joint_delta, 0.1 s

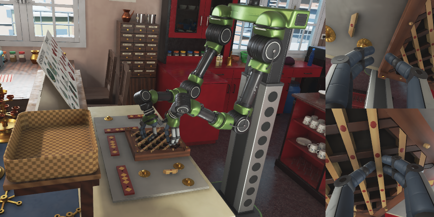R joints -18 23 74 32 -109 73, 552 -24 54, 7 -9 -99, 68 -73 12, 10, tips 0 -15 146, 12 11 146, -12 12 146. L joints 3 5 112 40 -105 114, 492 179 137, 0 2 -100, 21 -98 -2, 19, tips 0 19 146, 12 -18 147, -12 -18 147. Torso joints 628. Base. Camera 961 1331 808, -31 -87 -37, -95 31 8

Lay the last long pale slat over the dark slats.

R500499518502486509506t500497499i500504500m500503500 L564503438490468368500i500500500m500500499 B500500500
